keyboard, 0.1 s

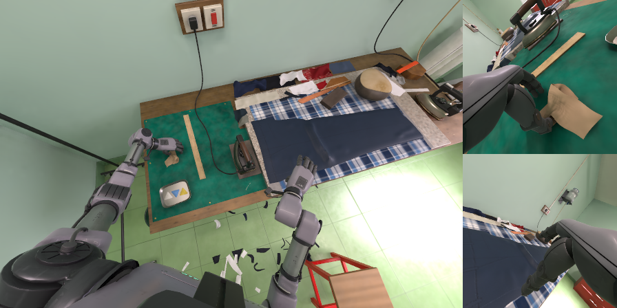R 271 638 177, 28 84 47, 46 -55 70, 96, tips 15 -12 123, 26 105 124, 5 106 125, -16 106 122, -40 102 103. L -336 866 347, 7 100 3, -97 8 -22, 54, tips 14 -8 123, 23 -76 125, 5 -76 125, -13 -76 121, -34 -76 109. Base. Camera 883, 0 93 36, 100 0 0

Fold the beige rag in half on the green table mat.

L> d1 z7 thumb 0 -2 0
